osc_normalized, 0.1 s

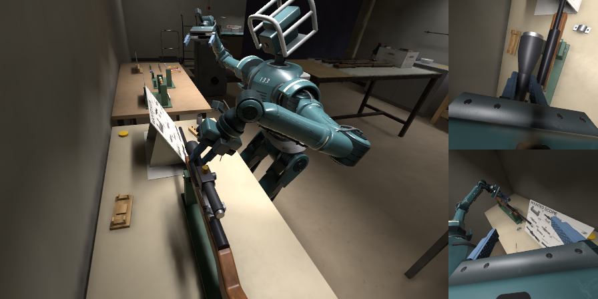R 344 -219 472, 46 81 -36, 85 -52 -8, 110. L 495 404 269, 51 -25 -82, -85 0 -53, 25. Base. Camera 611 880 629, -31 -77 -55, -94 33 7

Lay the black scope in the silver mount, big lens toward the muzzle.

[0.000, 0.000, 0.000, 0.000, 0.000, 0.000, -1.00, -0.009, 0.002, -0.019, 0.000, 0.000, 0.000, 1.00, 0.000, 0.000, 0.000]
